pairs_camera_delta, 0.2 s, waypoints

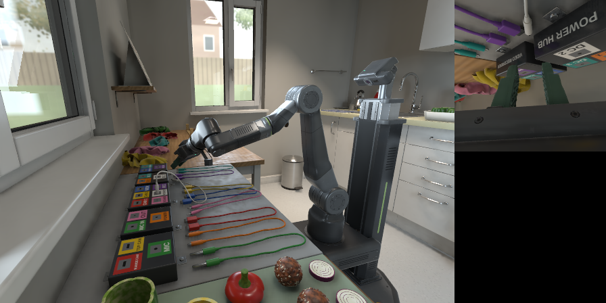R -206 53 912, -63 57 52, -49 23 -84, 28. Base. Camera 1103, -2 -97 -25

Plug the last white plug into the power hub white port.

position x=+1 y=+2 z=+0 rotation rx=-0.1 ry=+0.0 rz=+0.0 | base forward=+0 left=+0 turn_left=+0.0
